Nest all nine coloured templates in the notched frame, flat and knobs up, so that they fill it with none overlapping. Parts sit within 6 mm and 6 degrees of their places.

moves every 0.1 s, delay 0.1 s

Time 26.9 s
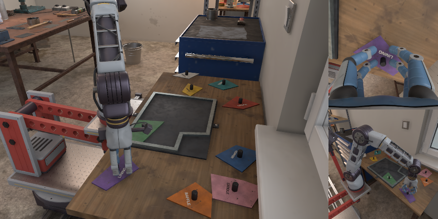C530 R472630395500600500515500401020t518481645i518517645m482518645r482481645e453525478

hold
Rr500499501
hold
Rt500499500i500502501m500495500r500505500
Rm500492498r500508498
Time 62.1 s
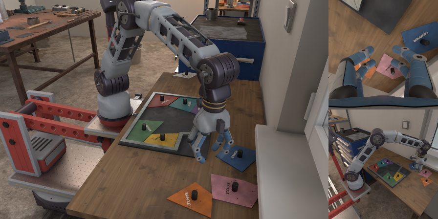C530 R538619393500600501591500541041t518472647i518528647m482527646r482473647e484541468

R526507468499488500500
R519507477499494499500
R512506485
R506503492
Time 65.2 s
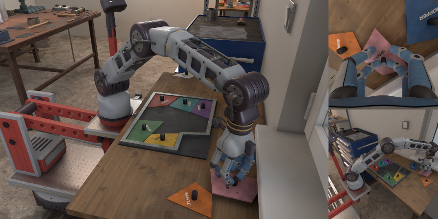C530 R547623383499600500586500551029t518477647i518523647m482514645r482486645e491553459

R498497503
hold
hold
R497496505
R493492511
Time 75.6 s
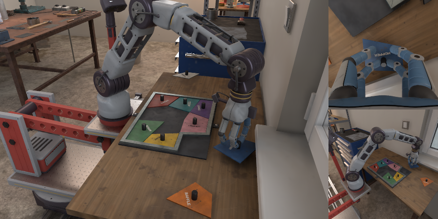C530 R557623417500600501567500574030t518477647i518523647m482514645r482486644e490537480

R494497504
R488493510
R480488518499499500500
R474488525499497500500
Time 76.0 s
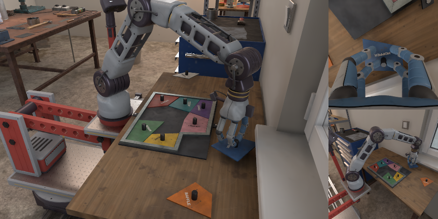C530 R554621420500600500567500574030t518477647i518523647m482514645r482486644e486533483

R464490532500493500500
R456494538500488500500
R450496543500484500500
R448498546501482500500
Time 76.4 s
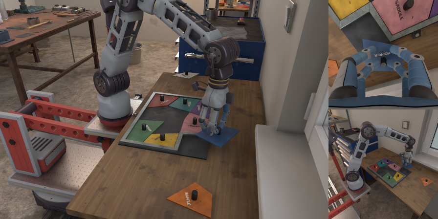C530 R538618434500600499557500582030t518477647i518523647m482514645r482486644e471521497

R447499547501482500500
R447499547500482500500
R447498546500481501500
R447499545501481501500
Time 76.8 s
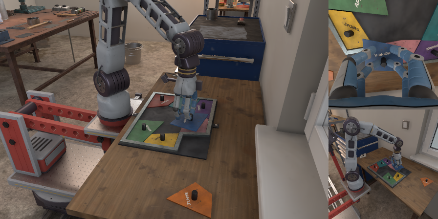C530 R516618453501600499533500594030t518477647i518523647m482514645r482486644e452514515

R450499544501483501500
R454500541500484500500
R462505533500487500500
R472511525501490501500
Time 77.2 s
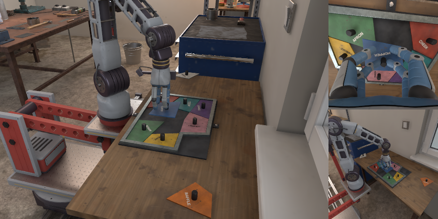C530 R495618471501600499509501600030t518477647i518523647m482514645r482486644e434514533

R484515514501494501500
R494514505
R499509501
R500504500
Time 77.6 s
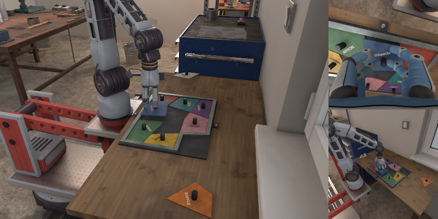C530 R489624476501600500502500600030t518477647i518523647m482514645r482486644e432515535

hold
hold
R499502500
R499505499500501500500
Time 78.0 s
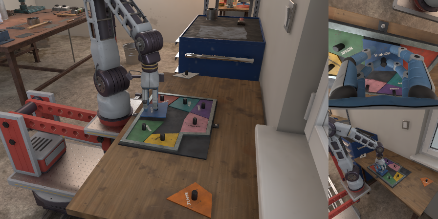C530 R489624476500600500502500600030t518477647i518523647m482514645r482486644e433514535

R499508499
R500509500
R500507500
R500505500
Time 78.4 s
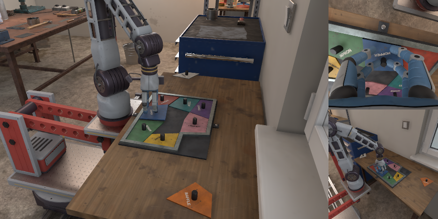C530 R489628476500600500503500600030t518477647i518523647m482514645r482486644e434514533

R498502499
R497501499
hold
hold
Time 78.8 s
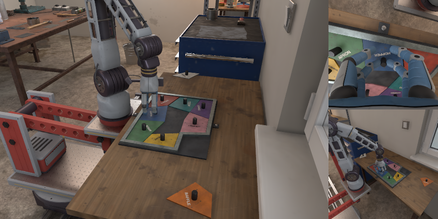C530 R488629475500600500503500600030t518477647i518523647m482514645r482487644e434514533

hold
Rm500496499r500503499
Rm500499500r500501500
Rt500499500i500501500m500501500r500499500
R500499500
Rt500498500i500502500m500501500r500499500
R500497500t500498500i500502500m500501500r500499500
R500492500t500495500i500505500m500505500r500495500
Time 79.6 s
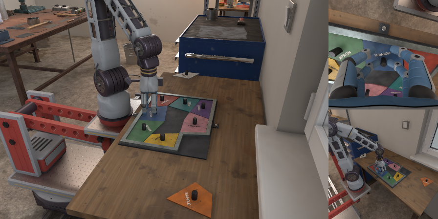C530 R488628475500600500503500600033t518475647i518524647m482516645r482485645e434514533

R500485501t500496500m500510501r500490501
R503480509t500498500i500502500m500510501r500490502
R508479519r500492501
R514486535500500501500r500496501
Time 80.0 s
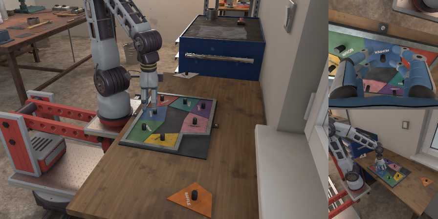C530 R489622478500600500503500600041t518471647i518528647m482525646r482475646e429515537

R518494549m500502500
R521498558r500499500
R523500561501501500500
R524500563
